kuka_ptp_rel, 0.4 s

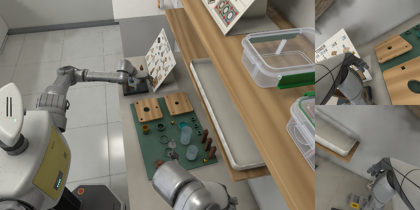R joints 93 58 -48 87 -106 96 -135, 658 -170 529, 0 0 -100, 100 0 0, 104, tips 9 -10 133, 25 112 135, 7 113 135, -11 113 131. L joints -23 63 18 116 43 -65 41, 434 654 147, 0 0 -100, -89 -46 0, 94, tips 10 4 134, 26 -106 136, 7 -106 135, -11 -43 71. Torso joints 797. Base. Camera 510 -342 1200, 1 62 -78, 100 -1 0

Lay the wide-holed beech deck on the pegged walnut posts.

R: PTP_REL {A1 0.02, A2 0.01, A3 0.01, A4 0.06, A5 0.01, A6 0.03, A7 0.05}
L: PTP_REL {A1 8.32, A2 -2.84, A3 -12.68, A4 -1.72, A5 -4.12, A6 3.50, A7 -3.46}
L: GRIP(93.8)
